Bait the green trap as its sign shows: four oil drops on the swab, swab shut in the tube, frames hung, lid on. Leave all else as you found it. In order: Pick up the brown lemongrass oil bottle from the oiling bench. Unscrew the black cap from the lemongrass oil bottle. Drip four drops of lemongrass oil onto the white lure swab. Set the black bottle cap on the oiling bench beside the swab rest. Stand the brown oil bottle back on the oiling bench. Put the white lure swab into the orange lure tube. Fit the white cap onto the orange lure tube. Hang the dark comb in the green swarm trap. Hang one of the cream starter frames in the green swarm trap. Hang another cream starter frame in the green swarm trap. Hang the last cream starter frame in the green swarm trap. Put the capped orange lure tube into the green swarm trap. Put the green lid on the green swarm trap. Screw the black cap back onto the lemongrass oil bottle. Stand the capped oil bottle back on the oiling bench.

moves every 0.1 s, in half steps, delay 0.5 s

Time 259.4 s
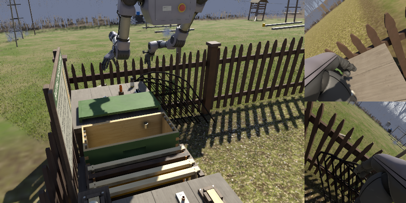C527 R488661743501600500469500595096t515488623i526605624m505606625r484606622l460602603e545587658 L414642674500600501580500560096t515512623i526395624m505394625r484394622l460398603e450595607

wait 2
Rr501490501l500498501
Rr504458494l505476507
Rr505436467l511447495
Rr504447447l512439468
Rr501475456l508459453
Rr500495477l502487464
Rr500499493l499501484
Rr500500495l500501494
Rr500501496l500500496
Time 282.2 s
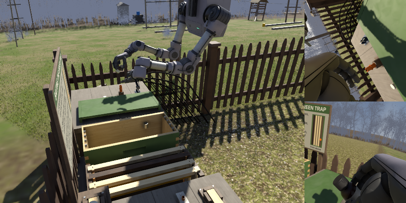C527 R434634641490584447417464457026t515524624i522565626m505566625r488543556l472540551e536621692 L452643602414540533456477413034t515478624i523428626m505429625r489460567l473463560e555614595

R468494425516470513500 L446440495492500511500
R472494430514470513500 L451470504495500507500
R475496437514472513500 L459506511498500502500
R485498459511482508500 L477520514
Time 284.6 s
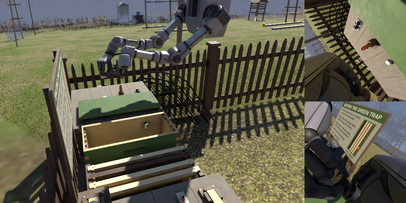C527 R419631605494594467457468415026t515524624i522565626m505565625r488543556l472540551e506592669 L429629601413538531455463419019t515471625i522438626m505437626r489460566l473463560e535597594

R500500500493502503500 L500500502513494496500r500500497l500500498
R502500502483508505500 L500500502543482485500m500519491l500500498
R503502505472512509500 L502500502573470476500r500500497l500500498
R506504503465514512500 L502500500586464471500
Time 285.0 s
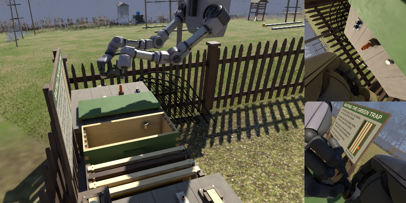C527 R419631605494594468457468415026t517524625i522565625m505565625r488543556l472541551e506592669 L429629601413538531455464418015t515468624i522439625m505438625r489460563l473463557e535597593

R505504505465516512500 L502500500586464471500t511463483i499516494m500520490r500499497l500499498
R503504505466516510500t504539484 L500498500586462472500
R505506505466514510500 L500498502584462474500
R505506505465514512500 L500500502586462472500t509464482i499518492r500499499l500499498
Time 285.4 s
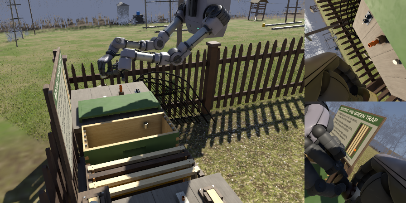C527 R419631605488589457455456422026t516524625i522565625m505565625r488543556l472541551e510598671 L429629602413538531465495407014t510468624i521441624m505437625r489460560l473463555e537598589

R506506503465514512500 L500498500586462472500
R506506501465514512500 L500498500588462473500
R506506503465514512500 L500498502588462473500r500499499l500499499
R506506503465514512500 L498500502586462472500
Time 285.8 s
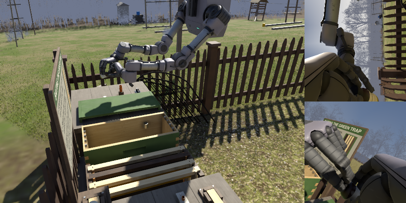C527 R419631605475575438452435441026t516524625i522565625m505565625r488543556l472541551e517607676 L429629602413538531497558419014t514468624i522440625m505438625r488459557l473462553e544605586

R503504505470512509500 L498498502573468476500t503476490i499513495m500513494
R501502504483508505500 L498498502539482487500t500494498i500503499m500503499
Lt499500500i500499500m500499500r500501501l500501501
R498498498500498500500 L498498498498500502500t499500500
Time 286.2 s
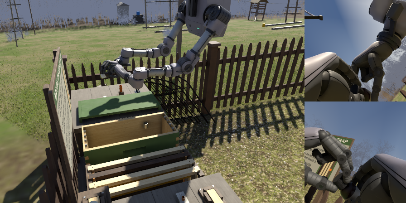C527 R420631605462554425454419464026t516524625i522565625m505565625r488543556l472541551e521611682 L429628602413538531530592474014t516468624i522439625m505438625r488458556l472461551e554614593

L500500500493502503500t500500499i500499500m500499500
R500500500502498498500 L500500500491502503500t500500499m500499500
R500500500507496497500 L500500500483508507500t500503500i500497500m500496500
R500498498519492495500 L500500500453520516500t499507501i501493500m500492500r500501503l500501503
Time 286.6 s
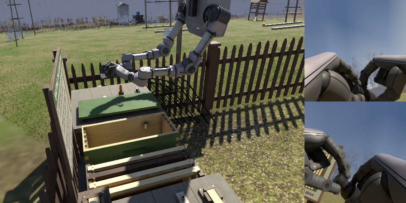C527 R420631606454542421456413479026t516524625i522565625m505565625r488543556l472541551e520612685 L429628602413538531542590511017t516470624i522438625m505437625r488458556l472460551e559617600

R497494495528488491500 L498500500427532524500m500494500r500501505l500501505
R495492495532486489500t503540483i498478492 L498500500416536528500t499504500i500496500m500498500r500502506
R494492497534486490500 L500500500414538529500t499500500r500501506l500500505
R496494499535488488500 L500502500414538529500l500500503
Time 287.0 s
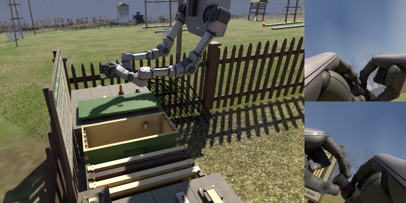C527 R420631606457545422455414476026t516524625i522565625m505565625r488543556l472541551e520611684 L429628602412537531540592503020t516471624i522437625m505435625r488458557l473461552e558616598

R496496497535488488500 L500502498416538528500r500500503
R495496495534486490500 L500500498414538528500
R495496495534486490500 L500500498414538528500l500500501
R497496495535486488500 L500500500414536528500
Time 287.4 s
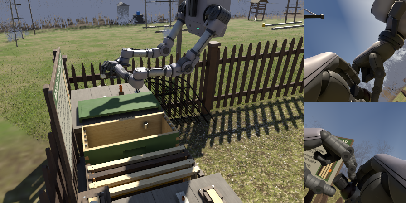C527 R420631605468564430453425453026t515524625i522565625m505565625r488543556l472541551e520609679 L429628602412537530515581444032t515477624i522430625m505430625r489460563l473462557e550610589

R497498495533486487500 L500500500416536526500
R497496495532486489500 L498500500416536526500
R499496496528488491500 L498500500427532524500
R498498498517494495500 L500500500459516513500
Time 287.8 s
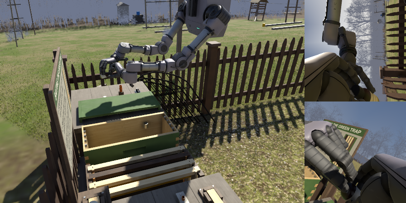C527 R419631605481582446453444431026t515524625i522565626m505565625r488543556l472541551e514603674 L429629601412537531480531407030t515476624i522430625m505431625r489460566l473462559e541602586

R500500500 L500500500487504502500
hold
hold
hold
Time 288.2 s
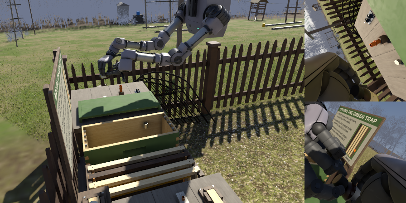C527 R419631604493594465457466416026t515524625i522565626m505565625r488543556l472541551e507593669 L429629601413537532456468416030t515476624i522430625m505431625r489460566l473462560e535598593

R502500500500500502500 Lt500499500i500501500m500501500
R502500500501502506500 L500500502t500495500i500505500m500504500
Li499505500m500505500
L500500500502498500500t500495500i499506500m500505500
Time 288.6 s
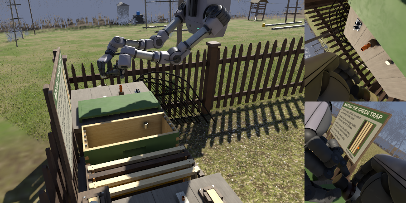C527 R419631605494595468457468415026t515524625i522565626m505565625r488543556l472541551e506592668 L429629601413538531455463419030t515476624i522430625m505431625r489460566l473462560e535597594

R498498500 Lt500495500i499506500m500505500
Lt500495500i499506500m500505500
L500500500502500500500t501500500i500501500m500505500
R500500500496502501500 L500500500509496497500t502485495i499508497m500506497r500499499l500500499
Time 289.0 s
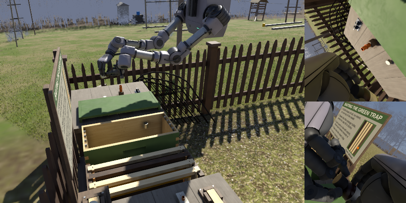C527 R420631605491594468458468415026t515524625i522565626m505565625r488543556l472541551e508594668 L429629602413538531455463419024t515473624i522434626m505434625r489460566l473462560e535597594

R502500502485508505500t506539484 L500500500537484488500t503471488i499515494m500512493r500500497l500500497
R503502507472512509500 L502500502569470478500t504465484i499517493m500514492
R505504507468514511500 L504500501584464472500t504465484i499517493m500515492r500500497
R505504507466514510500 L502500502586464471500t505463482i498519492m500517491r500500497l500500498
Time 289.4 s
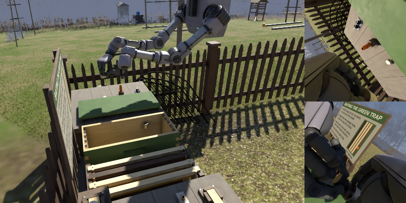C527 R419631605491594468458468415026t515524624i522565626m505565625r488543556l472541551e508593668 L429629601412537531456464418018t515471625i522438626m505438626r489460566l473462560e535598594

R503504505465514512500 L500498500586464472500l500500498
R503504505467514513500 L500500500586464472500r500500497l500500498
R505506505468514511500 L502498500588462471500t507464482r500499497l500500498
R503506505466514510500 L500498500586462472500
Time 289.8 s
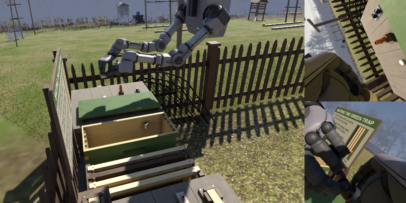C527 R420631605483587454454451426026t515524625i522565626m505565625r488543556l472541551e513601672 L429629602412537530471508405015t514468624i522439625m505438625r489460563l473462557e539600588

R503506505465514512500 L500498502586462472500r500499498l500499498
R504506503465514512500 L500498500586462472500
R506506503467514513500 L500498500582464474500t506464483r500499498l500499498
R504506503470514511500 L500500500577466475500t505469486i499516494m500515493
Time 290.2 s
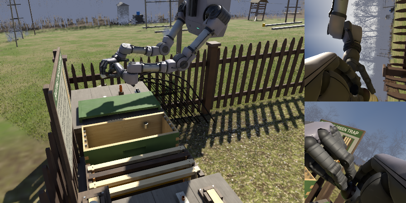C527 R420631605470571437452431445026t516524625i522565626m505565625r488543556l472541551e520609677 L429628602413538531504568427014t513468624i522439625m505438625r489460559l473462555e547607587

R502502502479508506500 L500498502552476483500t502486496i499507498m500507498r500499500l500500499
Lt500500499i500499500m500500501r500501501l500500501
Lt500501500m500499500
Rt503539483 L498498498495502503500i500499500
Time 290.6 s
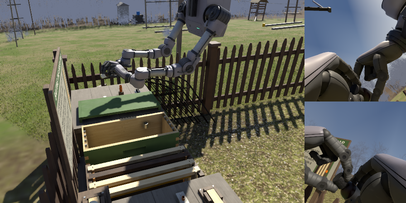C527 R420631605457551425455416469026t516524625i522565626m505565625r488543556l472541551e523612682 L429628601413538531535592485014t514468624i522439625m505438625r488459557l473461553e556615595

R500498500502498500500 L500500500493504503500t500499500m500499499
R500498500504498499500 L500500500489504504500t500501500i500498500m500498500
R498498498515494497500 L500500500463514512500t501505500i501494500m500493500r500500502l500501502
R499496496526488492500 L500502500435528521500t501506500i501493500m500492500r500501505l500501504
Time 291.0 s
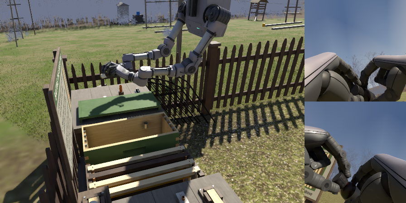C527 R420631606453542423456413479026t516524625i522565626m505565625r488543556l472541551e522612685 L429628602413538531543590510018t514471624i522437625m505437626r488459557l473461552e560617601

R495492495530486489500 L498500498418536528500t501505500i500495500m500495500r500501506l500501504
R492492497532488489500 L498500498416536528500t501501500m500499500r500500506l500501504
R496494499535488488500 L500502500414538529500t500499500r500500504
R496496497535488488500 L500502500414538528500m500501500l500500502
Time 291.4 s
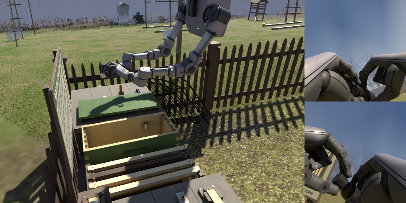C527 R420632606455547424455415473026t516524624i522565626m505565625r488543556l472541551e522612683 L430628602412538530538592496023t514473624i522435625m505435625r488459558l473461553e558616598

R495496495534486490500 L500500498414538528500t500499500
R497496495534486490500 L500500500416538528500l500500501
R496496497535486488500 L500502500416538528500
R497496495533486487500 L498502498416536526500
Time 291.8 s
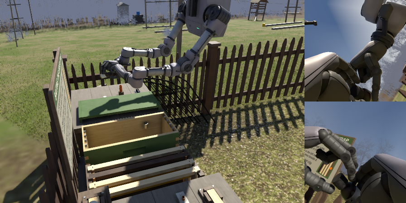C527 R420631605469570435452430447026t515524624i522565626m505565625r488543556l472541551e521610678 L429628602412537530505570429031t515476624i523430625m505430625r489460565l473463558e549609588

R497496495532486489500 L498500500416534526500
R497498493532486489500 L500500500418534526500
R499498496523492494500 L500498500444524517500
L498498500477510506500
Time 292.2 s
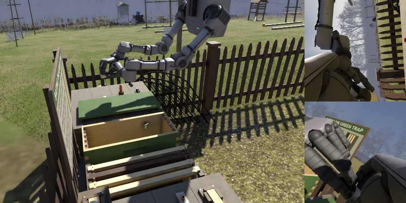C527 R420631605480584450453447429026t515524624i522565626m505565625r488543556l472541551e515603673 L430629602412536531475521405031t515476624i523430625m505430625r489460566l473462559e540601587

hold
hold
hold
hold
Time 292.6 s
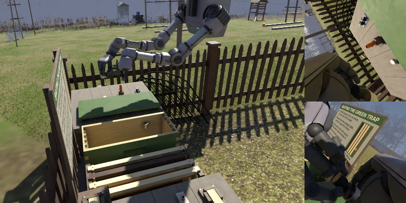C527 R419631605491594469457468416026t515524624i522565626m505565625r488543556l472541551e508594668 L429628601413537531455463419031t515476624i523430625m505430625r489460566l473463559e535598594

R498500502498498498500 L500500500500498500500t500498500i500503500m500502500
Lt500495500i499505500m500505500
L500500500i499505500
Lt500496500i499506500m500505500
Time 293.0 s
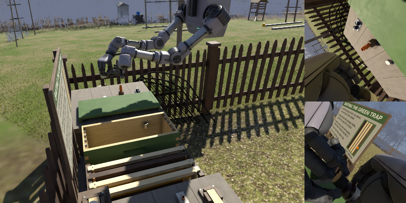C527 R419631605490595469457468416026t515524624i522565626m505565625r488543556l472541551e508594668 L429629601413537531455463419031t515476624i523430625m505430625r489460566l473463559e535598594

Lt500496500i499506500m500505500
L500500500502500498500t500496500i499506500m500505500
Lt500501500i500501500m500505500
R500500500496502501500 L500500500509496497500t501492498i500505498m500503499
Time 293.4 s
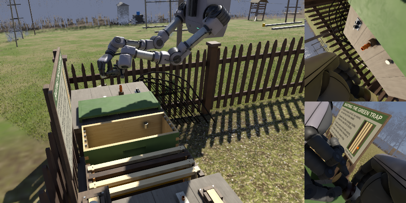C527 R419631605492594468458468415026t515524624i522565626m505565625r488543556l472541551e507593668 L429628601412537530456462418023t515472624i522434626m505434625r489460566l473463559e535598594

R502500502485506505500 L500500500539482489500t503477491i499512495m500509495r500499498l500500498
R503502507474510510500 L502500500569470478500t504465485i499517493m500514492r500500497
R505504507468514511500 L502502500582466472500t504470488i499514495m500512494l500500497
R503504507466514510500 L502500502586464471500t504469486i499517493m500514493r500500497
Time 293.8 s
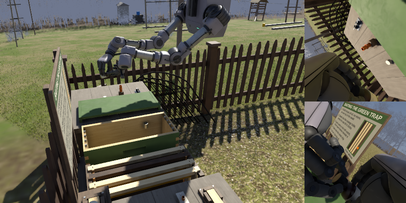C527 R419631605492594468458468415026t515524624i522565626m505565625r488543556l472541551e507593668 L429629601413538531456464418018t515471625i522438626m505438626r489460566l473463559e535598594

R503504507465514512500 L502498500588462471500t505466484i498519492m500516492r500500497l500500498
R505504505465516512500 L502500500588462471500t506464483i498520492m500517491l500500498
R503506505465516512500 L502500500588462471500r500500497l500500498
R503506505465514512500 L500498498588462471500l500500498
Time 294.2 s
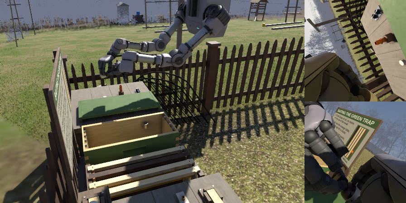C527 R419631605484587454455452425026t515524624i522565626m505565625r488543556l472541551e513601672 L429629601413538530470506405015t514469624i522439625m505439625r489460563l473463557e538600588

R503504505465514512500 L500498500588462471500r500499497l500499498
R504506503466514510500 L500498500588462473500
R504506503466512510500 L500498500586462472500
R504506503470512511500 L502498500577464475500r500499499l500499498
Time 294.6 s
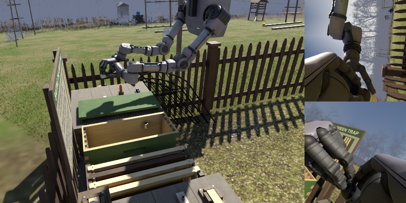C527 R420631605470571436453431445026t515524624i522565626m505565625r488543556l472541551e520608677 L430628602413539531504567426014t514468624i522439625m505439625r489460560l473463555e547607587

R501502504480510509500 L504496501551476485500
L506496499
Lr500499499l500499499
L500498498
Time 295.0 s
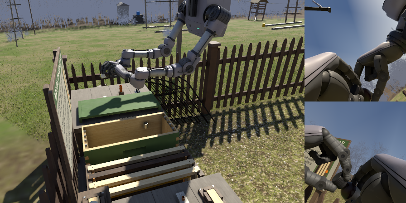C527 R420631605458550424455416469026t515524624i522565626m505565625r488543556l472541551e522612683 L430628601413538532536592486014t514469624i522439625m505439625r488459557l473462553e556615595

L502500500500500500500
hold
hold
L515490495
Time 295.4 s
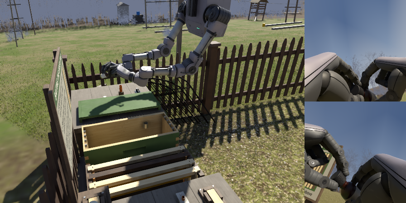C527 R420631606453542423457412479026t515524624i522565626m505565625r488543556l472541551e521612685 L430627601413538531542590511014t514469624i522439625m505439625r488458556l472460551e561617601

L532486489
L547500488499500496500
R502500502500498500500 L552522493497500493500
R507502516507488507500 L550548505495504491500
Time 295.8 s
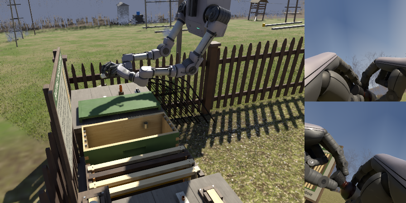C527 R420631606453542422457412479026t515524624i522565626m505565625r488543556l472541551e521612685 L431627601413538531543590511014t514469624i522439625m505439625r488457556l472460551e561618601

R515504529514476515500 L546570514494506487500
R520506536518472515500 L546576524493510484500
R520506538520470516500 L549576531492514486500
R522508536520470514500 L551572533492518488500
